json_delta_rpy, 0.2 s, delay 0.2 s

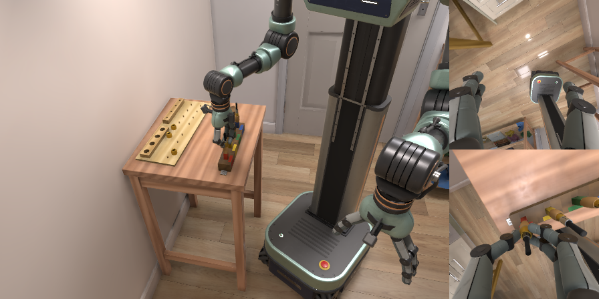R 348 -252 115, -3 0 -100, -98 -20 3, 10, tips 0 -13 144, 12 14 145, -12 14 146. L 524 335 253, 0 0 -100, 0 -100 0, 126, tips 0 75 145, 12 -74 147, -12 -74 147. Base. Camera 972 410 850, -52 -56 -65, -69 72 -6

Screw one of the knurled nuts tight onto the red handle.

{"right": {"rotation": {"roll": 0.0, "pitch": 0.1, "yaw": 5.3}, "grip": 0.09, "thumb": {"thumb_x": 0.0, "thumb_y": -16.0, "thumb_z": 7.1}, "index": {"index_x": 0.0, "index_y": 13.1, "index_z": 4.6}, "middle": {"middle_x": 0.0, "middle_y": 15.1, "middle_z": 5.5}}}
